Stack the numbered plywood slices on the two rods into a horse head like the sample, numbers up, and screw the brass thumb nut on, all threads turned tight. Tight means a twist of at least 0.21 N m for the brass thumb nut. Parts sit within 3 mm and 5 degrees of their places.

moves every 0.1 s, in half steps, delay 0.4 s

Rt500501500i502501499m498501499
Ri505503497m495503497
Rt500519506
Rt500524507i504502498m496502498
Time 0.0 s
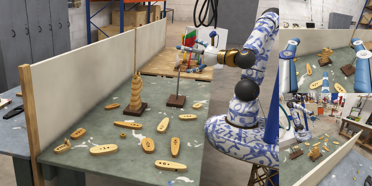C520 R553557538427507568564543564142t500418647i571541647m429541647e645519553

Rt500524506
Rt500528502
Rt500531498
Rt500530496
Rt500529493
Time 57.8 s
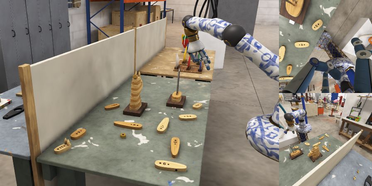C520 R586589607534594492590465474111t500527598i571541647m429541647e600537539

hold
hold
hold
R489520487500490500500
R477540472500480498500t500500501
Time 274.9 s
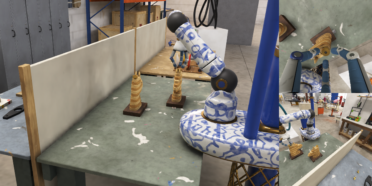C520 R561594639500600500599500516036t500474646i523513647m478513647e541526559

hold
hold
R502474496510500503500t500497500i503502500m497502500
R505448487523500505500t500491500i507505500m492505500e507462441
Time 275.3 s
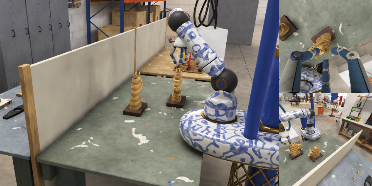C520 R561590639500600500599500516036t500474646i523513647m478513647e542525559

R508434465539500510500t500486500i512507500m487507500e514444392
R511432451547500511500t500483500i515509500m485509500e524438358
R514448446539500510500t500482500i516509500m484509500e526456372
R513470456525500507500t500482500i516509500m484509500
R505486477t500482500i517509500m483509500
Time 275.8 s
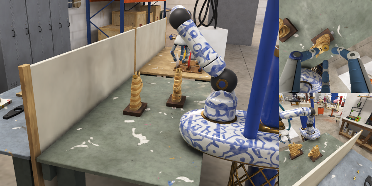C520 R562585638498600509599501516042t500471647i525514647m475514647e543521553

R501494494502500500500t500482500i517510500m483510500
Rt500482500i517510500m483510500
Rt500485500i516510499m484510499
Rt500487500i513507499m487507499
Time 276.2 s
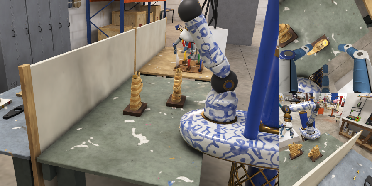C520 R564573628490592537598504517083t500449647i543525647m457525647e548511527

hold
Rt500496500
Rt500498500
hold
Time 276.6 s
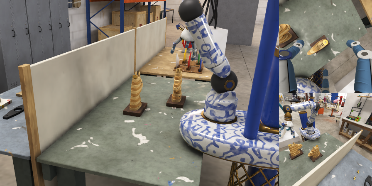C520 R565573628490592538598504517125t500429647i561535648m439535647e548511525

hold
hold
hold
hold
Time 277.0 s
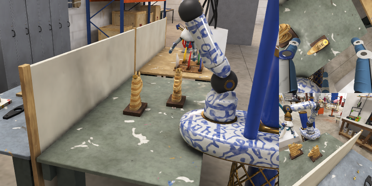C520 R565573628490592538598504517142t500419647i571541646m429541646e548511525

hold
hold
hold
hold
